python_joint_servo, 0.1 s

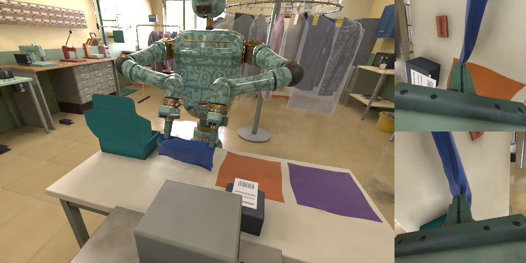R joints 84 22 -96 97 86 -95 24, 512 -66 958, 36 -3 -93, 93 -7 36, 2. L joints 84 33 -96 101 84 -85 4, 526 127 958, 36 -4 -93, -93 7 -36, 2. Torso joints 382. Base. Camera 1145 218 1328, -87 -21 -45, -25 97 2
right.servo_j([1.463, 0.377, -1.673, 1.697, 1.498, -1.660, 0.416])
right.gripper.move(0.002)
left.servo_j([1.468, 0.578, -1.670, 1.755, 1.462, -1.483, 0.067])
left.gripper.move(0.002)
torso.move(0.382)
base.move(0.000, 0.000, 0.000)

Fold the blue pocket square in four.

right.servo_j([1.483, 0.361, -1.673, 1.700, 1.455, -1.674, 0.445])
left.servo_j([1.476, 0.599, -1.661, 1.780, 1.394, -1.468, 0.080])
left.gripper.move(0.000)
